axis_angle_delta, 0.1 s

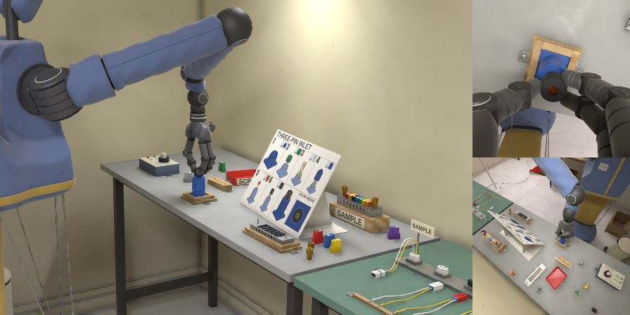R 687 -136 121, -2 -2 -100, 6 -100 2, 22, tips 0 -22 176, 15 22 178, -15 22 178. Camera -1012 -2245 859, 65 72 -25, 75 -66 1

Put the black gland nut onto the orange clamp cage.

position: 0.1 0.0 -0.2; rotation: 0.00 0.00 -1.00 26.0; gripper: 0.7; thumb: 0.0 2.0 -0.8; index: 0.0 -1.8 -0.6; middle: 0.0 -1.6 -0.6
